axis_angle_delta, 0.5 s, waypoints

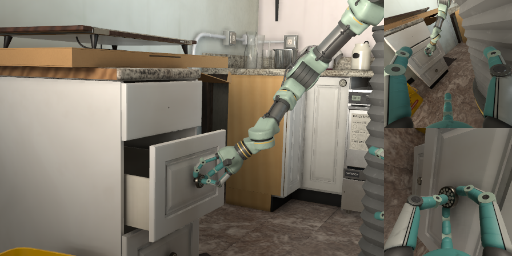R 456 -546 117, 63 -48 -61, 5 -76 64, 27, tips 0 -9 139, 27 10 146, -25 9 145. L 343 80 242, -25 -97 -7, -96 24 12, 142, tips 0 82 147, 71 -41 147, -71 -41 147. Camera 1203 719 480, -48 -87 -13, -87 48 2

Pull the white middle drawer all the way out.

right position: -6.6 11.5 -0.2; rotation: 0.76 -0.61 0.23 10.8; gripper: 1.2; thumb: 0.0 0.3 -0.1; index: -3.4 -1.0 -1.7; middle: 3.1 -1.1 -1.6
left position: 0.0 0.0 0.0; rotation: -0.14 -0.99 0.04 0.1
